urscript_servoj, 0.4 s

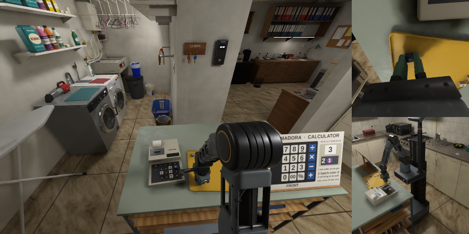R joints 0 19 136 0 26 79, 369 1 29, -1 0 -100, 98 20 -1, 18. Torso joints 497. Base. Camera 28 159 702, 82 -7 -57, -9 -100 0
servoj([-0.0037, 0.3249, 2.3757, 0.0000, 0.4504, 1.3751])
rq_move(206)
set_torso([0.497])
set_base([0.000, 0.000, 0.0000])

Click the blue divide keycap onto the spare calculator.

servoj([-0.0974, 0.2766, 2.2558, 0.0020, 0.6162, 1.1005])
rq_move(255)
set_base([0.000, 0.000, 0.0001])
